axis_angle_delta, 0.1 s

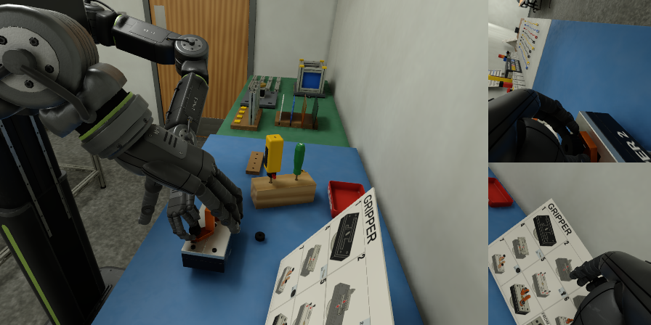R 555 -360 348, 0 0 -100, 97 26 0, 81, tips 13 -10 103, 18 89 104, 3 90 105, -11 90 102, -24 88 86. L 473 -148 108, 46 -2 -89, 10 100 2, 25, tips 14 -24 105, 20 -61 105, 6 -61 106, -8 -34 53, -18 -33 48. Base. Camera 653 -596 570, -13 85 -51, 99 16 3

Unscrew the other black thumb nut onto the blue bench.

right position: 0.0 -0.2 0.0; rotation: 0.95 -0.07 -0.29 0.1; thumb: 0.0 0.0 0.0; index: 0.0 0.0 0.0; middle: 0.0 0.0 0.0; ring: 0.0 0.0 0.0; little: 0.0 0.0 0.0
left position: 0.2 -0.2 0.2; rotation: -0.47 0.06 0.88 1.9; gripper: 2.2; thumb: -0.1 -0.1 0.0; index: 0.0 0.1 0.0; middle: 0.0 0.3 0.0; ring: 0.0 0.0 0.2; little: 0.0 0.0 0.2
base: 0.0 0.0 0.0
